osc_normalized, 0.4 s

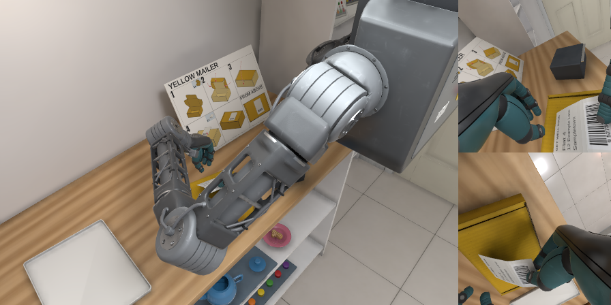R 316 210 1014, 83 44 -35, -46 18 -87, 0, tips 16 41 124, 17 51 125, 6 45 63, -10 43 56. L 418 185 1016, -7 -6 -100, -22 98 -4, 16, tips 15 -31 125, 21 -62 125, 4 -63 125, -12 -63 122. Base. Camera -186 700 1794, 51 -53 -68, -72 -69 -1

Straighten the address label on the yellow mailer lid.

[0.004, -0.003, -0.033, 0.000, 0.000, 0.000, 1.00, 0.000, 0.000, 0.000, 0.000, 0.000, 0.000, 0.000, 0.000, 0.000, 0.000, 0.000, 0.000, -0.009, 0.000, -0.022, 0.003, 0.000, -0.006, 0.66, 0.000, 0.000, 0.000, 0.000, 0.000, 0.000, 0.000, 0.000, 0.000, 0.000, 0.000, 0.000, 0.000, 0.000, 0.000]
